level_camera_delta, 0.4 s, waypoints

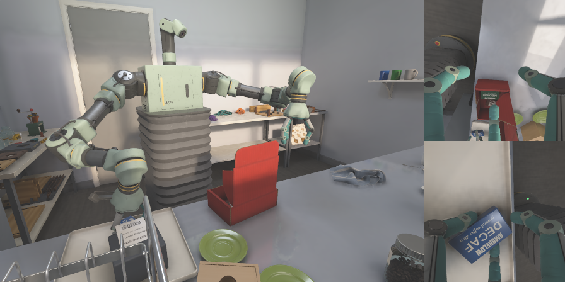R -287 432 582, -26 94 23, 21 -17 96, 60, tips 0 -38 147, 32 18 147, -34 20 147. L 322 236 824, -8 100 -3, 90 6 -43, 85, tips 0 50 147, 44 -25 146, -43 -25 147. Base. Camera 1238, -1 27 96, 100 2 0

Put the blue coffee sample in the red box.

R500483500500500500476t500511497i490494496m512491497 L500500500t500500500i501500500m500500500 B500500500
